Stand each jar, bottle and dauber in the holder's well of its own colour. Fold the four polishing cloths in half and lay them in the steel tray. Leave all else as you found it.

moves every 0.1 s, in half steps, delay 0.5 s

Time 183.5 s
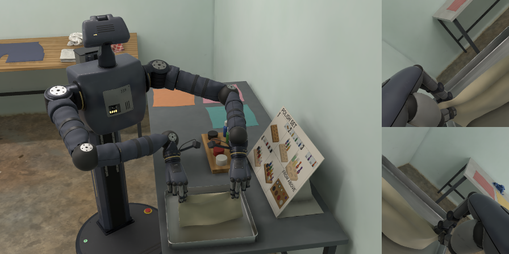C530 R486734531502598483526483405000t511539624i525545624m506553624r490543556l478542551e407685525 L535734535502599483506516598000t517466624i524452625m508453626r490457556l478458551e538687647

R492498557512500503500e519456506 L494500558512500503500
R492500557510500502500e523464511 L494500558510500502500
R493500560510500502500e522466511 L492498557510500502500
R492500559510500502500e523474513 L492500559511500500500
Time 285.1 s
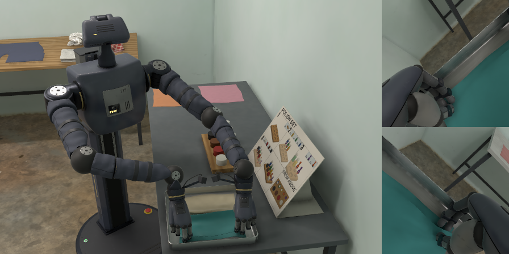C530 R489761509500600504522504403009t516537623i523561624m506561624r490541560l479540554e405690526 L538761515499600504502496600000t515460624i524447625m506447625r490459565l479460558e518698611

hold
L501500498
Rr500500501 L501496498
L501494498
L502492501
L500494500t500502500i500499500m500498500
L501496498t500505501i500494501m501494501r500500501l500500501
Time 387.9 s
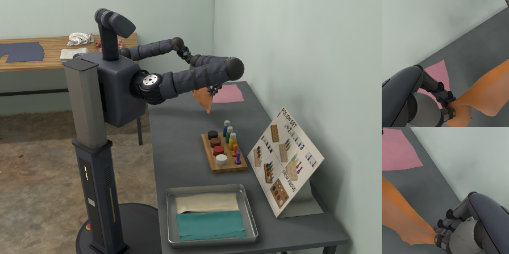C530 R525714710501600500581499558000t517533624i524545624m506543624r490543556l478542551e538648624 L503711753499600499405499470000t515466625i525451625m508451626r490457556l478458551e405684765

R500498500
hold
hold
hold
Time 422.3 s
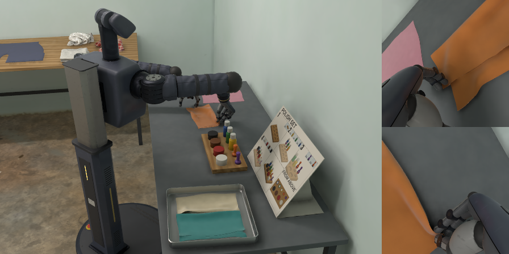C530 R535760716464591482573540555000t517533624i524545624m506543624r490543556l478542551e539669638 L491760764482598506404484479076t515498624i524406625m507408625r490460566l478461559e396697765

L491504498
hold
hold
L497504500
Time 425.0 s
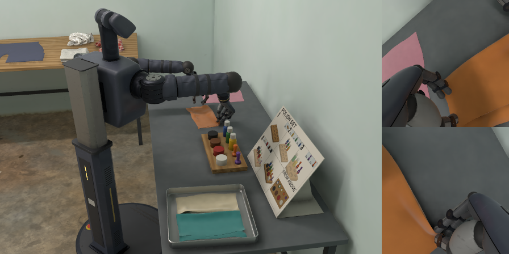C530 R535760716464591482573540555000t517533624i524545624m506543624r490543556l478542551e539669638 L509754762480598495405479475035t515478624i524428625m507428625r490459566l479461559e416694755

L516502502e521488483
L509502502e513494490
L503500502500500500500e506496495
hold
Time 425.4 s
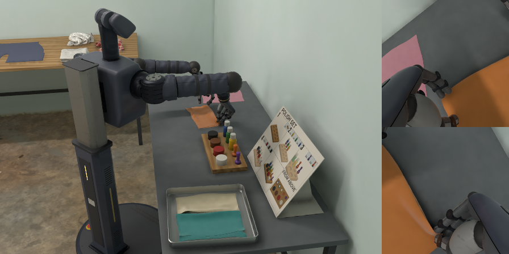C530 R535760716464591482573540555000t517533624i524545624m506543624r490543556l478542551e539669638 L517755762478597492407477472036t515479625i524428625m507427625r490459566l479461559e426692748

hold
hold
L494500501501500498500
L487498500502502497500
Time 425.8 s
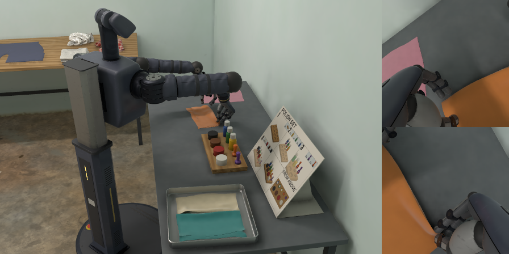C530 R535760716464591482573540555000t517533624i524545624m506543624r490543556l478542551e539669638 L519755762479597491407477471036t515479625i524428625m507427625r490459566l479461559e429690745

L478496503504506498500
L469496504505508496500
L465496503505506496500
L462496504507506498500
L460498502507508498500
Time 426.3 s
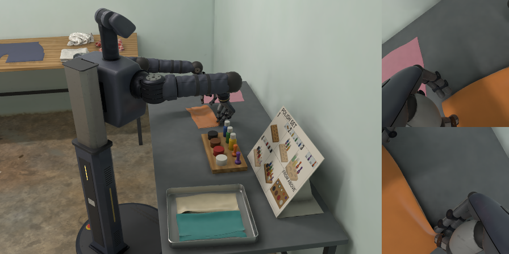C530 R535760716464591482573540555000t517533624i524545624m506543624r490543556l478542551e539669638 L519755762479597492407478471036t515479625i524428625m507427625r490459566l479461559e427691748

L460500502507506498500
L461500505506504499500
L461500505504504501500e463494525
L462502504504502501500
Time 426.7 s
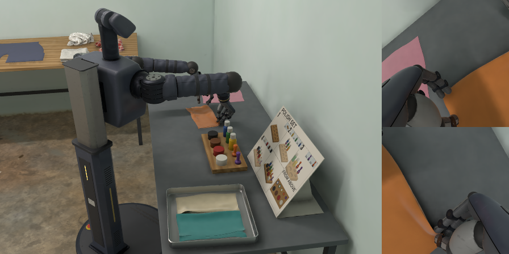C530 R535760716464591482573540555000t517533624i524545624m506543624r490543556l478542551e539669638 L512754763482598497405481475036t515479625i524428625m507427625r490459566l479461559e417692755

L464504505504500501500
L464510505503500502500
L466514504
L476520502502502501500
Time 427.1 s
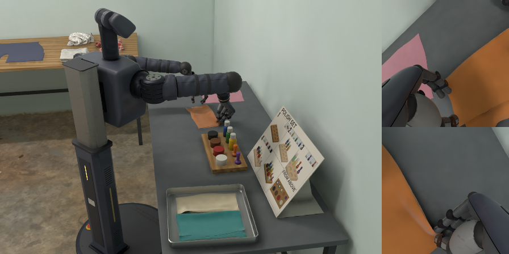C530 R535760716464591482573540555000t517533624i524545624m506543624r490543556l478542551e539669638 L504754764483598502404484478036t515479625i524428625m507427625r490459566l479461559e408692761

L487524500
L496520499
L499512502
L500506500
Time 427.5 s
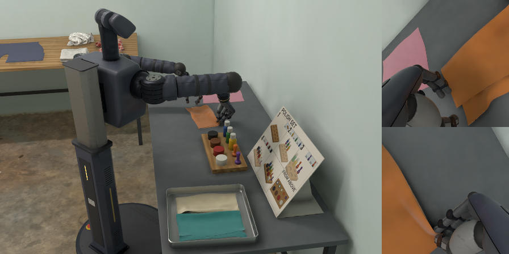C530 R535760716464591482573540555000t517533624i524545624m506543624r490543556l478542551e539670638 L496755765482598506404484478036t515479625i524428625m507427625r490459566l479461559e401692765

hold
hold
hold
L500504500
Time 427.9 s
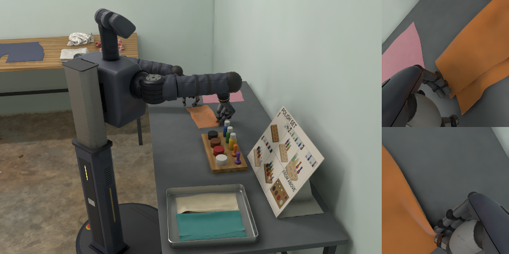C530 R535760716464591482573540555000t517533624i524545624m506543624r490543556l478542551e539670638 L493760765482598506404483479036t515479625i524428625m507427625r490459566l479461559e400694765

L500506500
hold
hold
hold
L497506500
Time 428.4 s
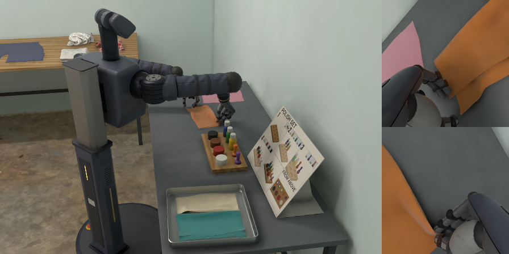C530 R535760716464591482573540555000t517533624i524545624m506543624r490543556l478542551e539670638 L494760765482598506404484479036t515479625i523428625m507427625r490459566l479461559e400695764

L494506498i501498501
L491504498
L487504497
L484506495
L484506495
L481506495i500503499
L481506495i500504499
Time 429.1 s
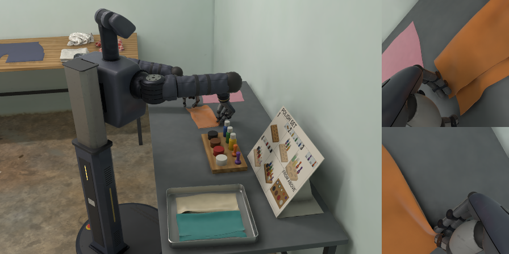C530 R535760716464591482573540555000t517533624i524545624m506543624r490543556l478542551e539670638 L493760765482598506404484479036t515479625i523428625m507427625r490459566l479461559e399695765

L482506497
L487504497i500504500
L488504499
L490504500
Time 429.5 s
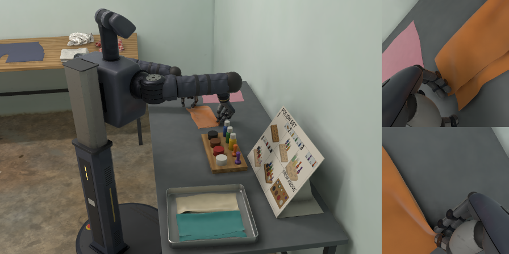C530 R535760716464591482573540555000t517533624i524545624m506543624r490543556l478542551e539670638 L491760765483598506404485479038t515479625i524424626m507427625r490459566l479461559e397695766

L493504500
hold
hold
Li499502499
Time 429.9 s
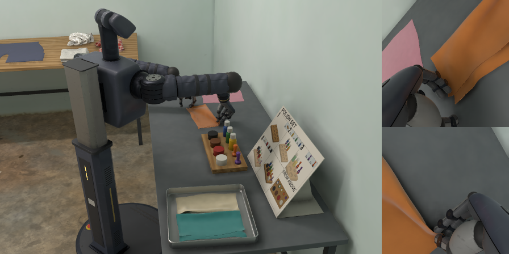C530 R535760716464591482573540555000t517533624i524545624m506543624r490543556l478542551e539670638 L488760764482598506404484479036t515479625i524427625m507427625r490459566l479461559e394695766

hold
hold
hold
L497496500
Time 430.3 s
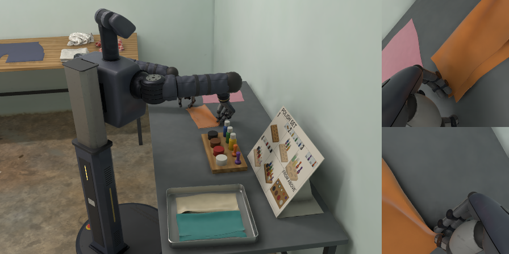C530 R535760716464591482573540555000t517533624i524545624m506543624r490543556l478542551e539670638 L487760764482598506404484479036t515479625i524428625m507427625r490459566l479461559e394695767

L499488502
L503478502500500503500
L508474499i500499501
L522478494497498500500
L533484493494496501500i500499500
L539488492494496501500
L540492493494496501500
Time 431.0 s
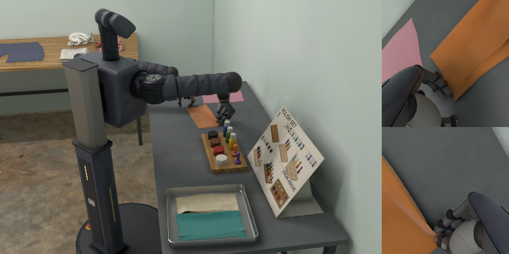C530 R535760716464591482573540555000t517533624i524545624m506543624r490543556l478542551e539670638 L487759764482598506404483479035t515479625i523429625m507427625r490459566l479461559e394694767

L540496493494496501500
L539496495494496501500
L539498495496496499500
L540500498496496499500
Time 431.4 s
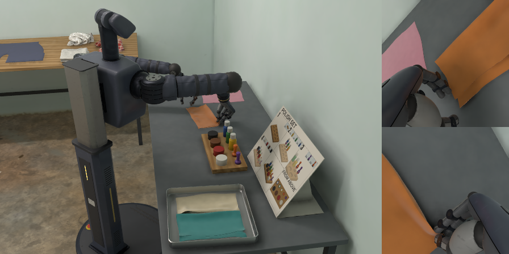C530 R535760716464591482573540555000t517533624i524545624m506543624r490543556l478542551e539670638 L492755763480598503404482478036t515479625i523428625m507427625r490459566l479461559e400693765

L540500500494496501500
L540500503494494501500
L540500503497494500500
L539502505497494500500
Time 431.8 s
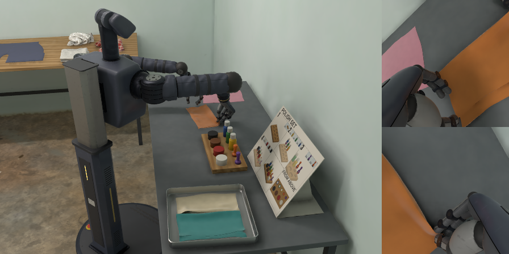C530 R535760716464591482573540555000t517533624i524545624m506543624r490543556l478542551e539669638 L501754761480598498405480476036t515479625i523428625m507427625r490459566l479461559e409693761

L535502507497494500500
L531504506498494499500
L522502504498496499500
L513502503
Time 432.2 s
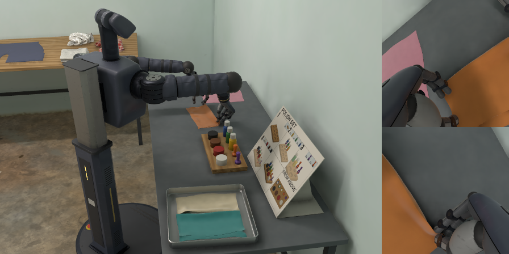C530 R535760716464591482573540555000t517533624i524545624m506543624r490543556l478542551e539670638 L509754761479598494406478473036t515479625i523428625m507427625r490459566l479461559e418692755

hold
hold
hold
L500502500500498500500
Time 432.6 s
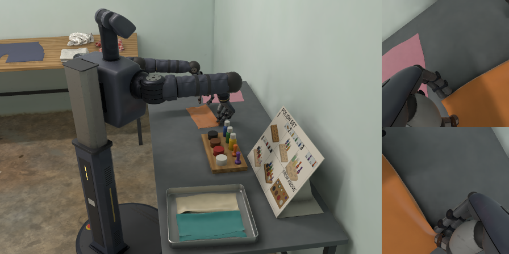C530 R535760716464591482573540555000t517533624i524545624m506543624r490543556l478542551e539670638 L517755763479597491407477470036t515479625i523428625m507427625r490459566l479461559e426692748

L501504498
L500508497499498502500
L500512497499498502500
L500514497
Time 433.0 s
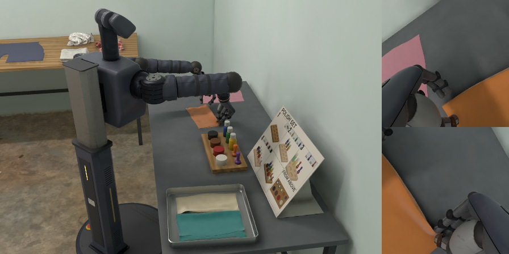C530 R535760716464591482573540555000t517533624i524545624m506543624r490543556l478542551e539670638 L518755763479597490408477469036t515479625i523428625m507427625r490459566l479461559e427691747

L500514500
L500512500
L498510499
L498508499
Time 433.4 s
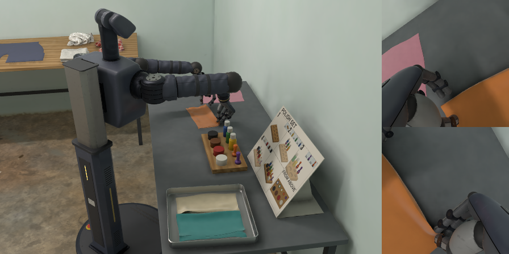C530 R535760716464591482573540555000t517533624i524545624m506543624r490543556l478542551e539670638 L518756762479597489408476468036t515479625i523428625m507427625r490459566l479461559e428692746

hold
L500502500
hold
hold
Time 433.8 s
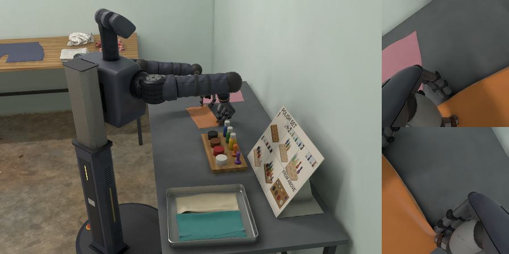C530 R535760716464591482573540555000t517533624i524545624m506543624r490543556l478542551e539670638 L518759762479597489408476468036t515479625i523428625m507427625r490459566l479461559e428693745

hold
Lt500495500i500504500m500505500
L497500500
Lt500495500m500505500
L496502499t500495500i500504500m500505500
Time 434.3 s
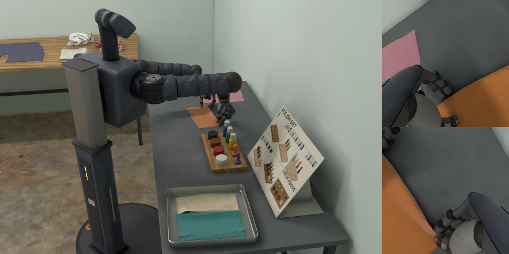C530 R535760716464591482573540555000t517533624i524545624m506543624r490543556l478542551e539670638 L518760762479597489408476468036t515479625i523428625m507427625r490459566l479461559e428694745

Lt500495500m500505500
Lt500495500i500504500m500505500
L497500500t500496500i500504500m500505500
L496500499t500495500m500505500
L496502499t500495500i500504500m500505500
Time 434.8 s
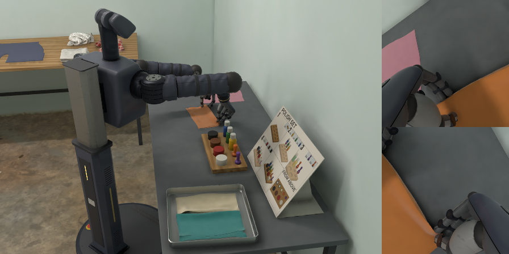C530 R535760716464591482573540555000t517533624i524545624m506543624r490543556l478542551e539670638 L517760762479597489408476468025t515473625i523433625m507434625r490459566l479461559e428694746

Lt500495500i500504500m500505500
L498502499t500495500i500504500m500506500
L497500498t499495500i500504500m500506500
Lt499495500i500504501m500506500
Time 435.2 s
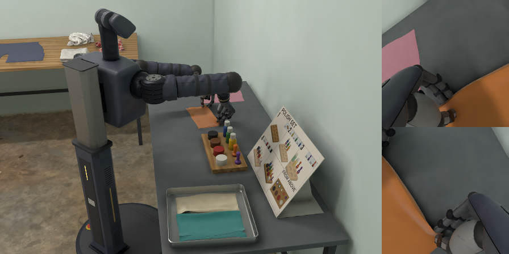C530 R535760716464591482573540555000t517533624i524545624m506543624r490543556l478542551e539670638 L517760762479597489408476468013t515467625i523438625m507440625r490459566l479461559e427694746

Lt500494499i500504500m500506499
Lt500493500i500506500m500507499
Lt500496499i500507499
Lt500497499i500508499m499504498
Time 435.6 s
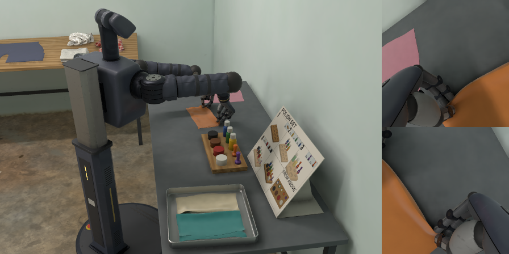C530 R535760716464591482573540555000t517533624i524545624m506543624r490543556l478542551e539670638 L516761762479597489408476468002t515461625i523442625m507446626r490459566l479461559e426694747

Lt500490497i499505498m498507496
Lt501479494i498507497m498510495r500500498l500500499
Lt502472491i497508496m498513493r500500497l500500497
Lt503469489i497509496m498515492
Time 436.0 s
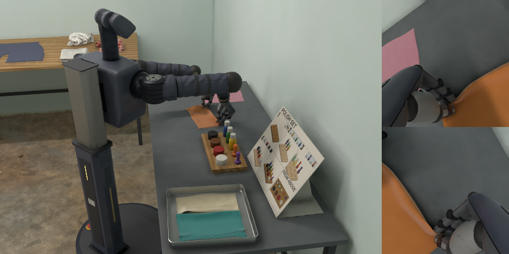C530 R535760716464591482573540555000t517533624i524545624m506543624r490543556l478542551e539670638 L516760762479597489408476468000t515461626i524446627m508448628r490459566l479461559e426694747

Lr500500497l501500497
Lr500500497
Ll501499498
Lr500500497l500500498
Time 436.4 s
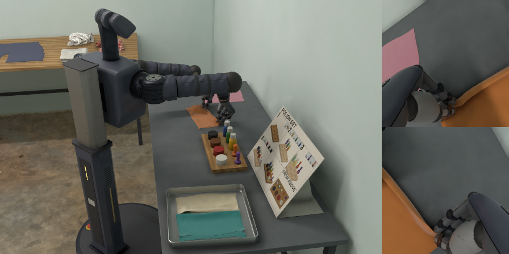C530 R535760716464591482573540555000t517534624i524546624m506543624r490543556l478542551e539670638 L516760761479597489408476468000t514461626i523452625m507449627r490459564l479460558e426694747

L500502503l500500498
L500498503r500499497l500500498
L500494500l500499498e499490504
L500490500r500499498
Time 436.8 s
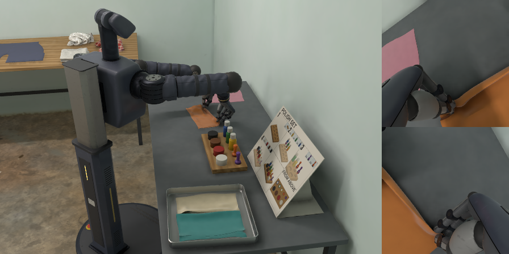C530 R535759716464591482573540555000t517534623i525546624m506543624r490543556l478542551e539670638 L516760761479597489408476468000t514460626i522456623m507449627r490460561l479460555e426694747

L500486500r499499498l500499499
L500484500l500499499
L500484500r499499499
L500488500r500499499
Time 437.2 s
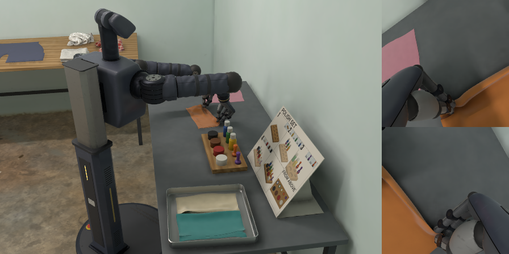C530 R535760716464591482573540555000t517534623i525546624m506543624r490543556l478542551e539669638 L516760761479597489408476468000t513460626i522455624m507449627r490459558l479460552e426693747

L500492500
L500492500
Lr500499500
hold
